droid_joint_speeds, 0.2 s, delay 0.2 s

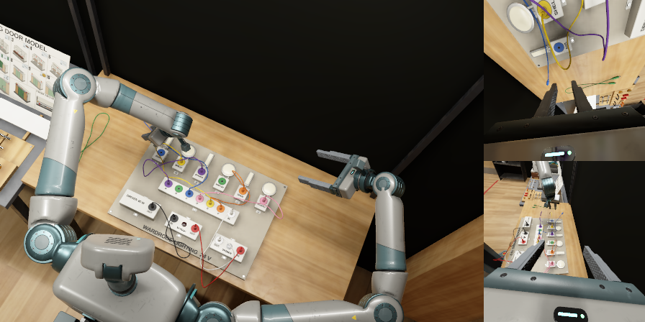R joints 103 65 -90 89 140 -71 -60, 630 -310 386, 14 80 -59, 98 -17 0, 100. L joints 108 25 -126 105 85 -88 -23, 606 261 141, 10 53 -84, -98 17 0, 37. Torso joints 762. Base. Camera -93 -246 1751, 42 9 -90, 42 -90 11

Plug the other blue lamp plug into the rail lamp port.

[-0.02, 0.00, 0.00, -0.01, 0.01, 0.00, -0.02, 0.22, -0.48, 0.22, 0.11, -0.33, -0.82, 0.17, -0.50, 0.71, 0.006, 0.000, 0.000, 0.00]
